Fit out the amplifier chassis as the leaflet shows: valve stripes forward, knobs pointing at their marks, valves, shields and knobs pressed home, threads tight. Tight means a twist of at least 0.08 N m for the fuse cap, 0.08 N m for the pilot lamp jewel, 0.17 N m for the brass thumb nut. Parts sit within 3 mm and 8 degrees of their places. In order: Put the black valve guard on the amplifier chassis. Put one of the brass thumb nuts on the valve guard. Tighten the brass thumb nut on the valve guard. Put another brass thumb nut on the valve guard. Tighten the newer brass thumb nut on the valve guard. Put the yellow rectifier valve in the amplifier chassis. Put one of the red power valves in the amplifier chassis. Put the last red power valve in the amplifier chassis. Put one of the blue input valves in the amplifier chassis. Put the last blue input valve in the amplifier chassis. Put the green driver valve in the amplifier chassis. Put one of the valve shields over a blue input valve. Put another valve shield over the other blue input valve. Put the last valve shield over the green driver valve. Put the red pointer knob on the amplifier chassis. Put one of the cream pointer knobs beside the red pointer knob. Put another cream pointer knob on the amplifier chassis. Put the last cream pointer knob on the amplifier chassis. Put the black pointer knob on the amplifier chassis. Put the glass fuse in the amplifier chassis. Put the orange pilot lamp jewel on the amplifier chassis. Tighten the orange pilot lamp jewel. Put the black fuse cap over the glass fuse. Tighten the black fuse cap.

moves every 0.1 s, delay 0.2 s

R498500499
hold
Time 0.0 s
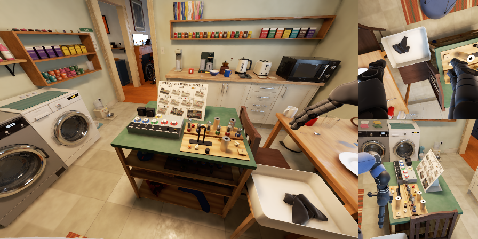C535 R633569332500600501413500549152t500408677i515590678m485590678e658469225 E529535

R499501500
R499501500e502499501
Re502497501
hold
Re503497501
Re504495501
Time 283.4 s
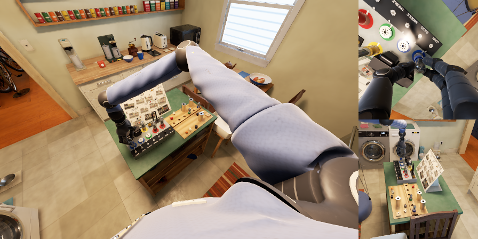C549 R414684363500600499475499403015t500482676i515520678m485519678e515552380 E483549

R502505499
R502505499
R501505499
R501505499
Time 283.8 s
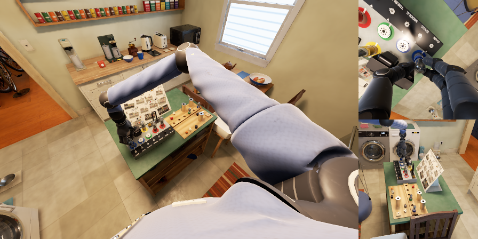C549 R414686363500600498475498403015t500482676i515520678m485519678e515554380 E483549

R502505499
R502506499
R502506499
R502504499
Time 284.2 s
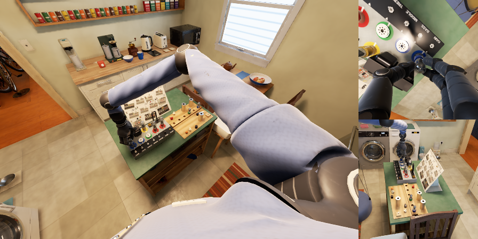C549 R414688363500600498475498403015t500482676i515520678m485519678e514555380 E483549

hold
R501501499
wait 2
R502504499
R502507499
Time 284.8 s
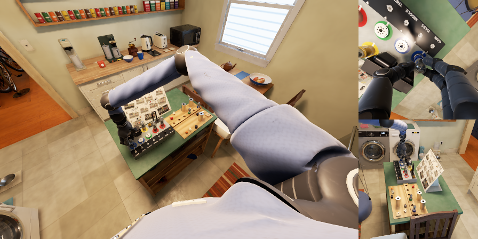C549 R414690363500600498475498403015t500482676i515520678m485519678e514556379 E483549

R502509499
R502511499t500523490i500480492m500480492
R502512499t500526487i500479492m500479492
R502513499t500529485i500477491m500477491
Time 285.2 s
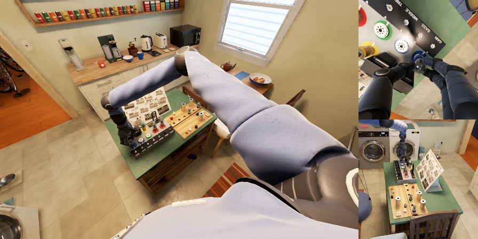C549 R414690364499600498475498403015t500482676i515520677m485519677e514557380 E483549

hold
R502511498
R502508498
R502504498500500500500
R502501498
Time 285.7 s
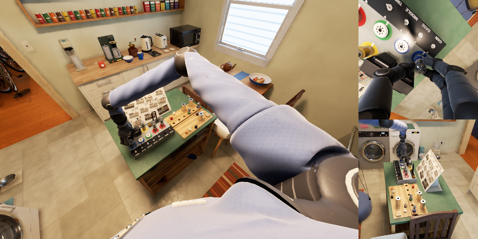C549 R413691364499600497475497403014t500483675i515520677m485519677e513558380 E483549

R502499498
hold
R502499498
hold
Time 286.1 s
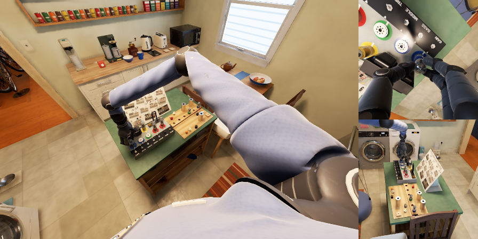C549 R414690363499600497475497403014t500483675i515520677m485520677e514557380 E483549

hold
Rt500515494i500488496m500488496
Rt500501500i500499500m500499500
Rt500499500i500501500m500501500
Rt500498500i500503500m500503500
Rt500497499i500504499m500504499
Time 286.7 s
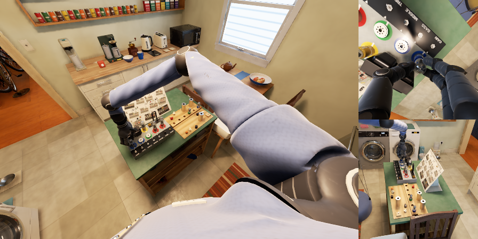C549 R414690363499600497475497403016t500482676i515520678m485520678e515557379 E483549

Rt500492500i500508500m500508500
Rt500490500i500506500m500508500
Rt500493500m500504500
Rt500497500m500501500
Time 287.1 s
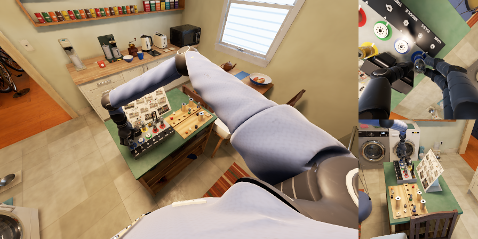C549 R414690363499600497475497403026t500477676i515525678m485525677e515557380 E483549

hold
R501497499
R501491499
R502480499
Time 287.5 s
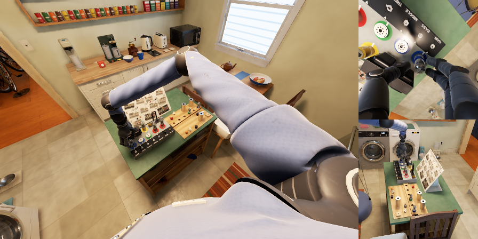C549 R414690363499600497475497403037t500470676i515529678m485529678e515557380 E483549

R502467500
R507456505500501500500
R517451512e509470502
R530460522499503500500
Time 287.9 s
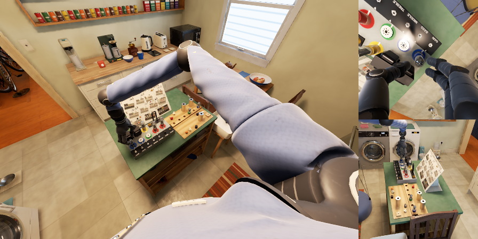C549 R414679363499600498475498403037t500470676i515529678m485529678e516552380 E483549

R541477532500504499500
R548493539500504499500
R550499541500504499500e534499506
R550501540500504500500e534500505
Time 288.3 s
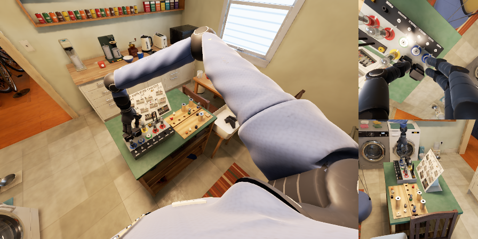C549 R427666374499600498471498404037t500470676i515529678m485529678e530542384 E483549

R550501540500504500500e531499503
R549499540500505499500e528500502
R550501539500505499500e526503501
R550500540501504500500
